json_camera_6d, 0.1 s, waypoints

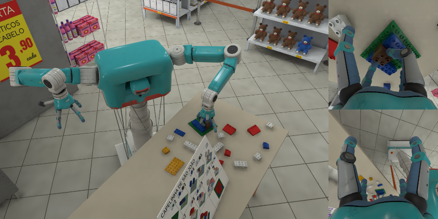R -435 29 1149, 3 71 70, 40 -65 64, 126, tips 0 -73 123, 72 0 123, 0 72 123, -72 0 123. L 249 81 1466, 5 72 70, -81 43 -39, 25, tips 0 17 122, 76 0 122, 0 -21 122, -76 0 122. Base. Camera 1137, -3 -71 -70
{"right": {"position": [-0.435, 0.029, 1.149], "rotation": [-0.915, -0.260, 0.308, 0.401, -0.653, 0.642], "gripper": 0.126, "thumb": [0.000, -0.073, 0.123], "index": [0.072, 0.000, 0.123], "middle": [0.000, 0.072, 0.123], "ring": [-0.072, 0.000, 0.123]}, "left": {"position": [0.249, 0.081, 1.466], "rotation": [0.583, 0.546, -0.601, -0.811, 0.435, -0.392], "gripper": 0.025, "thumb": [0.000, 0.017, 0.122], "index": [0.076, 0.000, 0.122], "middle": [0.000, -0.021, 0.122], "ring": [-0.076, 0.000, 0.122]}, "base": [0.000, 0.000, 0.000]}

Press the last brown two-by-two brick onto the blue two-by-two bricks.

{"right": {"position": [-0.435, 0.030, 1.148], "rotation": [-0.919, -0.254, 0.302, 0.393, -0.651, 0.649], "gripper": 0.126, "thumb": [0.000, -0.073, 0.123], "index": [0.072, 0.000, 0.123], "middle": [0.000, 0.072, 0.123], "ring": [-0.072, 0.000, 0.123]}, "left": {"position": [0.251, 0.083, 1.468], "rotation": [0.589, 0.544, -0.598, -0.807, 0.436, -0.399], "gripper": 0.011, "thumb": [0.000, -0.007, 0.106], "index": [0.075, 0.000, 0.122], "middle": [0.000, 0.014, 0.097], "ring": [-0.076, 0.000, 0.122]}, "base": [0.000, 0.000, -0.001]}
